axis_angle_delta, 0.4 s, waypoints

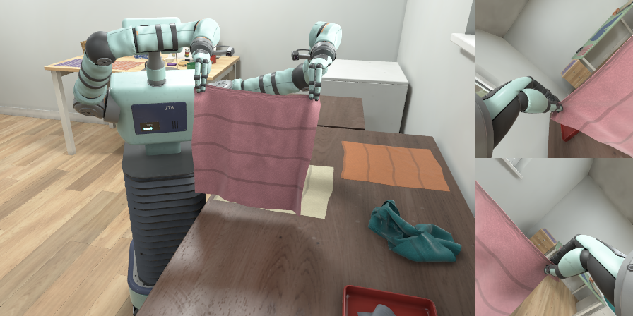R 497 119 1167, 42 -11 -90, 87 -23 43, 0, tips 11 32 105, 15 41 105, 3 40 105. L 619 378 1167, 40 -19 -90, -81 38 -44, 0, tips 14 -39 105, 16 -46 106, 4 -37 105. Base. Camera 1487 11 1437, -88 18 -43, 20 98 0

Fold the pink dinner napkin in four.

right position: 0.0 0.0 0.0; rotation: 0.19 -0.92 -0.34 0.1; thumb: 0.3 1.7 -0.6; index: 0.1 -1.0 -0.4; middle: 0.1 -0.4 -0.3
left position: 0.0 0.1 0.0; rotation: 0.93 -0.21 0.29 0.1; thumb: 0.1 -1.7 -0.7; index: 0.0 1.4 -0.5; middle: 0.0 0.4 -0.2
base: 0.0 0.0 0.0
